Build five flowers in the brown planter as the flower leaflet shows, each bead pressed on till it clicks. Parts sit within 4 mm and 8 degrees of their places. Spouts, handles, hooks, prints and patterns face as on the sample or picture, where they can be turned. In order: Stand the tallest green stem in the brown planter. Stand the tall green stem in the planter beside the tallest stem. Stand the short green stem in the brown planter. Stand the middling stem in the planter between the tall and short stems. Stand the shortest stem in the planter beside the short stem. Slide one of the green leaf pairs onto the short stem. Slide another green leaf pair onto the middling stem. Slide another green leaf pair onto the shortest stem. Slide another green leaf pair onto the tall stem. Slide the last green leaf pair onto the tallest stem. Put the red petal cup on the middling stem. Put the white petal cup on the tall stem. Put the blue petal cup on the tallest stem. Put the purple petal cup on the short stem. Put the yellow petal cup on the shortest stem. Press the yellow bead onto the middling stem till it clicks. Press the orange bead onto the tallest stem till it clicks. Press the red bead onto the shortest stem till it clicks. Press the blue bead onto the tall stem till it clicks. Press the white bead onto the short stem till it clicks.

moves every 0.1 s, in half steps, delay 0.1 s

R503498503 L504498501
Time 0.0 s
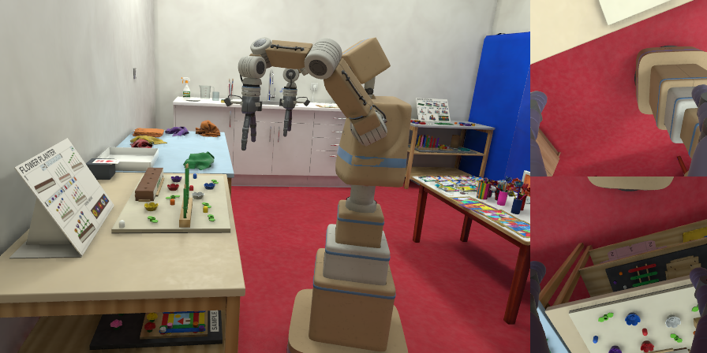C515 R526559677500600500483500402126t500426646i500574647e565483719 L489554572500600500517500599126t500575646i500426647e543485559

R503494503 L504494501
R504484501e490498500 L503484503e497488505
R504472501e483490502 L503470503e497474505
R504462501e484480500 L504458501e497464505
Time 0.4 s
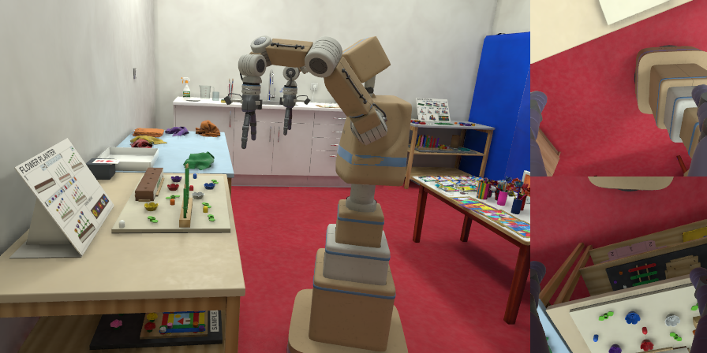C515 R526556677500600500483500402126t500426646i500574647e563482720 L489550572500600500517500598126t500575646i500426647e543482559

R502452500e488472497 L504450501e498460510
R502442500e492466492 L503442503e498454516
R503448503e493466494 L503446503e497458514
R503454503e495466497 L503452503e496460507
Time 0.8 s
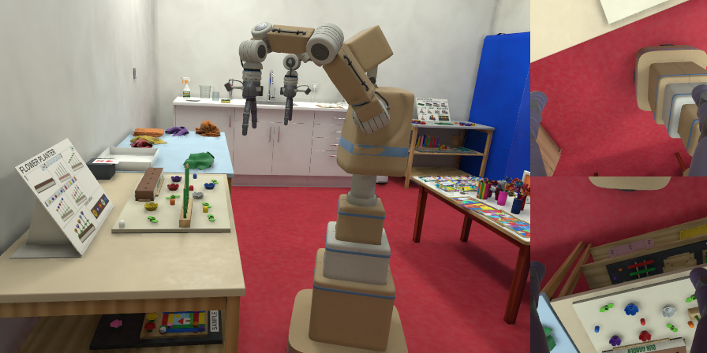C515 R526545677500600500483500402126t500426646i500574647e562474719 L489539572500600500517500599126t500575646i500426647e543472561

R503458503e495466497 L503458503e495462505
R504454501e499460496 L504454501e496460507
R504454501e501460496 L504454501e496460507
R503458503e499462496 L504458501e497462505
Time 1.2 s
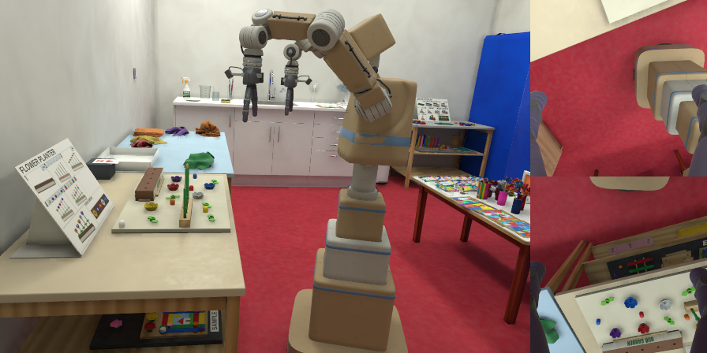C515 R526535677500600500483500402126t500426646i500574647e561466719 L489530572500600500517500599126t500575646i500426647e543463562

R503458503e499460496 L503456503e496462507
R502458500e501460496 L503456503e496462507
R502458500e499462496 L503458503e495462505
R503458503e499462498 L503460503e495464505
